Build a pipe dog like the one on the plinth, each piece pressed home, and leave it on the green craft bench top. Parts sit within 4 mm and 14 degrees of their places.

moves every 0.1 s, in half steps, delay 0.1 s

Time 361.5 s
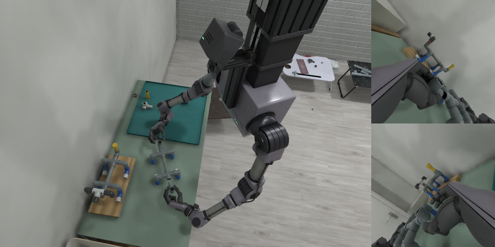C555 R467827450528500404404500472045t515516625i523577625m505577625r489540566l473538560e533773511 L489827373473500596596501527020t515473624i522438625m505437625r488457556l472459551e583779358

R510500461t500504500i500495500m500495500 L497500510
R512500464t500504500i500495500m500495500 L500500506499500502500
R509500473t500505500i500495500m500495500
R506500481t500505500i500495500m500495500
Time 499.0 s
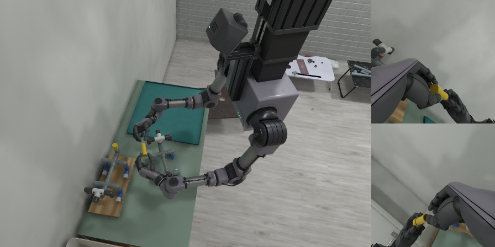C555 R449780424520500402403486480006t516535623i521556625m505556624r489540566l473538559e542778495 L454781399479499598597514521020t515473624i522437626m505438625r488457556l472460551e567778375

Rt500508498i500497499m500497499r500500498l500500499 B465484500
Rt500499500i500501500m500501500r500500499l500499500 B454479500
R503502505500500500500t500501500i500499500m500499500l500500499 B448476500
R502500502t501506498i500497499m500497499r500500499l500500499 B447476500
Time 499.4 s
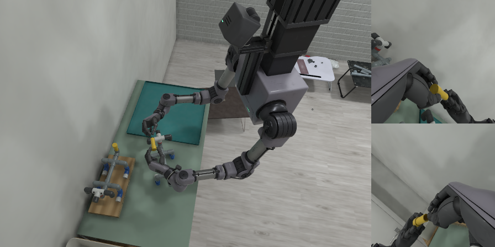C555 R465781437520500402403486480003t515538623i521556625m505556625r489540565l473537559e558778507 L471781412479499598597514521020t515473624i522437626m505438625r488457556l472460551e583778388

Rt500498501i500501501m500501501r500500501l500500501 B450477500
Rt500504499i500498499m500498499r500500499l500501500 B458481500
Rt499496502i500503501m500503501r500500501l500500501 B470486500
Rr500500501 L496498497 B484492500
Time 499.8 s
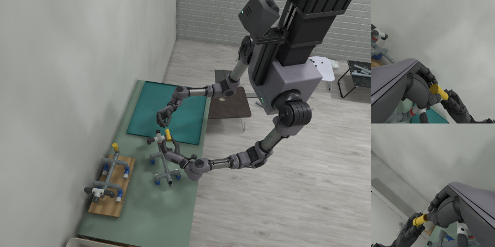C555 R480781449520500402403486480000t516540623i521554624m505554624r489540565l473538559e572778518 L486781424479499598597514521020t515473624i522437626m505438625r488457556l472460551e597778398

Rm500503501
hold
R498500498
hold
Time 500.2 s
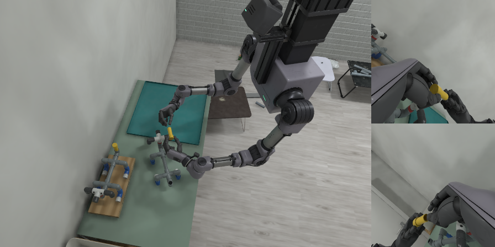C555 R482780450520499402403486480005t515537624i521557625m505557625r489540566l473538559e575778521 L487781425479499598597514521020t515473624i522437626m505438625r488457556l472460551e600778401

hold
hold
hold
R499502496504498503500 L500504498496500499500
R498506491509496508500 L499508496492502501500
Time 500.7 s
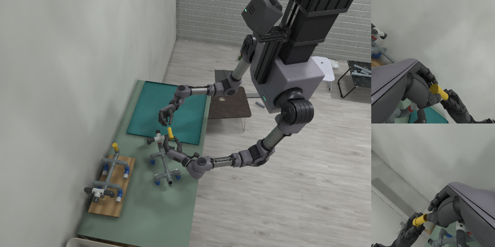C555 R482780450520500402403486480005t515537624i521557625m505557625r489540566l473538559e575778521 L487781425479499598597514521020t515473624i522437626m505438625r488457556l472460551e600778401

R495510485515494517500 L498512491484502501500
R494514479520492524500 L497518485475502502500
R493518472529488532500 L496524479465504500500
R490522468536482537500 L495530471460506499500
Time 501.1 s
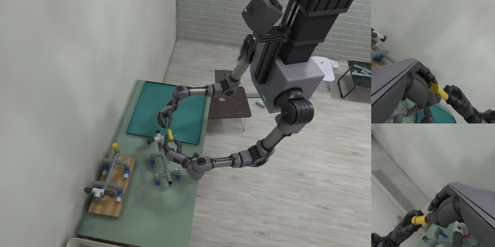C555 R481784447524515404407476473005t515537624i521557625m505557625r489540566l473538559e570777516 L487785423480513597597517517020t515473624i522437626m505438625r488457556l472460551e599778399

R486524467537478541500 L495532462455506500500
R487524469539476542500 L496534457453506500500
R488524475539476542500 L497532451454504498500
R488522477539474542500 L498530447452504495500
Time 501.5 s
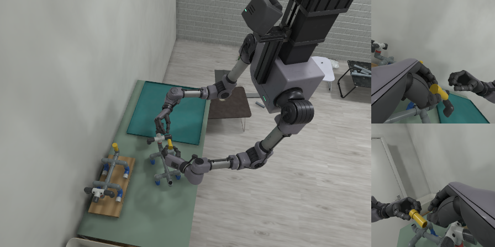C555 R479789441529544415421461453005t515537624i521557625m505557625r489540566l473538559e563775510 L486792416484540590598520508020t515473624i522437626m505438625r488457556l472460551e596777396

R487518481537470541500 L498522447454506496500
R488514486538468539500 L495518448454506498500
R488512490536466539500 L494512452452506497500
R487508494536464537500 L496504457454508498500
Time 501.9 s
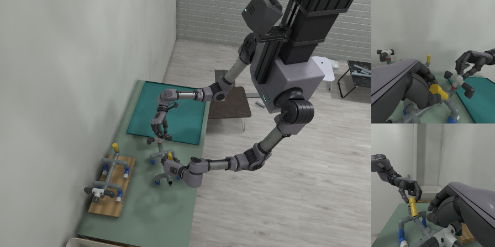C555 R476795438525577441451458424005t515537624i521557625m505557625r489540566l473538559e552768499 L486799402489573568598518496020t515473624i522437626m505438625r488457556l472460551e591775393

R486502497534462535500 L495496462456510498500
R488496500534460535500 L495490460454510498500
R487490504533460532500 L497486461454510496500
R488486508533458530500 L500482457452508493500
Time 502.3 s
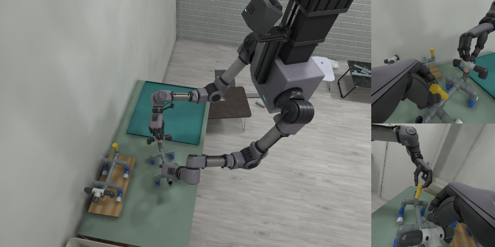C555 R473796438517592465481468407005t515537624i521557625m505557625r489540566l473538559e546762493 L485799393494589545598514486020t515473624i522437626m505438625r488457556l472460551e586773395

R488484510532458526500 L500480457457506492500
R490486510529460521500 L501484460461506493500
R492494509523468516500 L504494466469504494500
R495504507518476511500 L505504474477502494500
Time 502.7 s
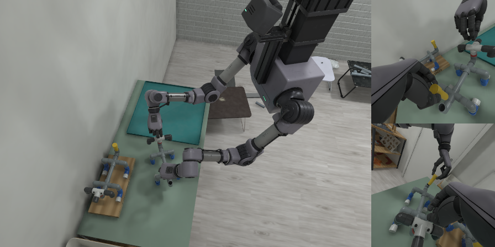C555 R470794441503600493519492402005t515537624i521557625m505557625r489540566l473538559e538753484 L486796382501599511597502477020t515473624i522437626m505438625r488457556l472460551e580771398

R497514506511486506500 L505514485485502495500
R500518502506492503500 L501518492
R500518502 L500518498
R500514500 L500514500
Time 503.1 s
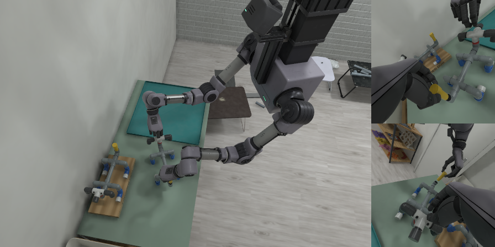C555 R469796443499600500528500404005t515537624i521557625m505557625r489540566l473538559e537751482 L487798378503600502597497476020t515473624i522437626m505438625r488457556l472460551e579770399

hold
hold
L500500500498500500500
hold
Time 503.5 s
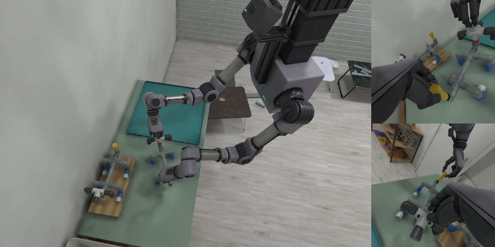C555 R469798443499600500528500404005t515537624i521557625m505557625r489540566l473538559e537751482 L487800378503600502597497476020t515473624i522437626m505438625r488457556l472460551e580771399

hold
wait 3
R500500498
hold
hold
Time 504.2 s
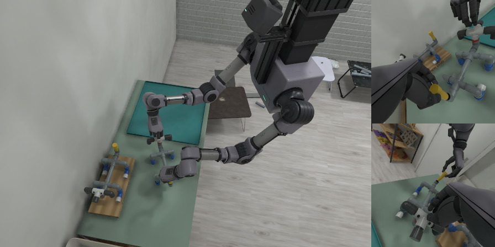C555 R469798443499600500528500404005t515537624i521557625m505557625r489540566l473538559e537751482 L487800378504600501597497476020t515473624i522437626m505438625r488457556l472460551e579771400

hold
R500504500 L500504500502500500500
R500508500 L500510500504500501500
R500508502500500498500 L500516500504500501500
R500506502 L500520498504500501500
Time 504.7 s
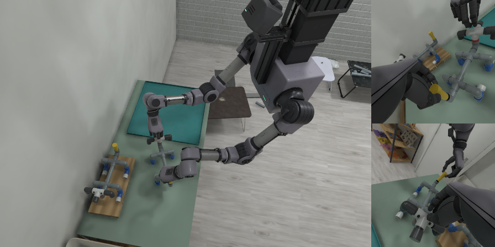C555 R469799442499600500528500404005t515537624i521557625m505557625r489540566l473538559e537751482 L486801378503600503597497476020t515473624i522437626m505438625r488457556l472460551e580771399

L500520500t503480494i499513495m500509497
L500520500
L500516500
L500510500
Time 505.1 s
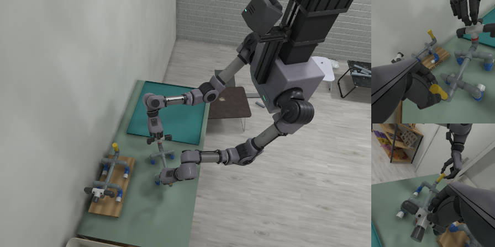C555 R469799443500600500528500404005t515537624i521557625m505557625r489540566l473538559e537751483 L486806378503600504597498476020t516473624i522437625m505438625r488457556l472460551e581771398

hold
hold
hold
R500504500 Lt504467487i498519493m500515493r500500501
R500506500 Lt507452474i498527487m500523487l500500501
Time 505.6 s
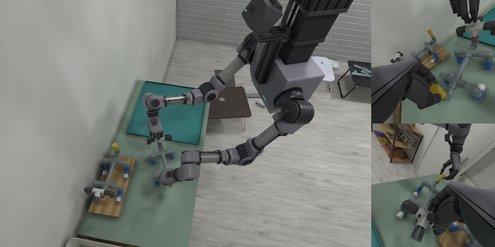C555 R469799443500600500528500404005t515537624i521557625m505557625r489540566l473538559e537751483 L486806378503600504597498476020t516473624i522437625m505438625r488457556l472460551e581771398

R500510500500502500500 Lt507450471i498529486m500524486
R500512500 Lt508449471i498530486m500525486l500500499
R500510502 Lt508450471r500500499l500500499
R500506502500502500500
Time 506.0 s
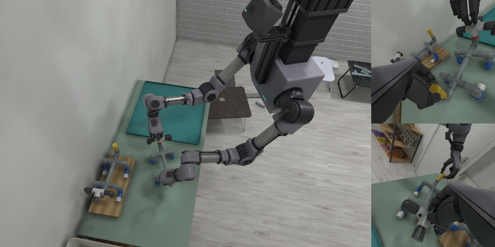C555 R469801442500600500527500404005t515537624i521557625m505557625r489540566l473538559e537751483 L486806378503600504597498476019t515471624i522438625m505438625r488457557l472460552e581771398

hold
hold
hold
R500504500 L500502500
R500508500 L500506500
